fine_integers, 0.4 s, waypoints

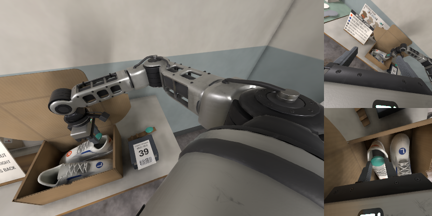R 473 -61 144, 6 -4 -100, -85 51 -7, 36. L 252 303 488, 82 -31 -48, -17 -94 31, 110. Base. Head -48 44. Camera 95 -61 552, 48 -54 -69, -75 -67 0
47337,-6097,14358,-15304,27067,-997,3600,25202,30318,48769,24316,-3,13472,11000,0,0,0,-8416,7598

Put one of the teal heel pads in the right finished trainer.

47604,-6395,13158,-15363,26885,-724,2604,25234,30271,48816,24311,-2,13470,11000,3,3,2,-8403,7597
